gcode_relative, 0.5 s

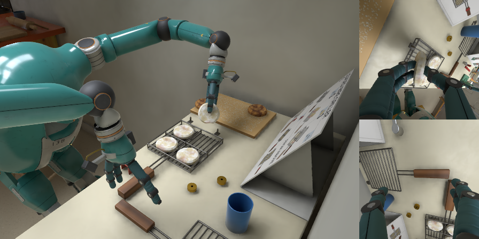R 551 -193 115, 27 -2 -96, -93 24 -27, 126, tips 0 -75 146, 12 74 147, -12 74 147. L 594 230 110, 9 -53 -84, 23 -81 54, 10, tips 0 14 145, 12 -12 147, -12 -14 147. Base. Camera 832 -554 608, -34 76 -56, 91 41 0

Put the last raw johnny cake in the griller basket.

T2 G91 G1 X9.4 Y-61.7 Z-9.0 A-3.9 B-2.3 C-18.5 S8.1
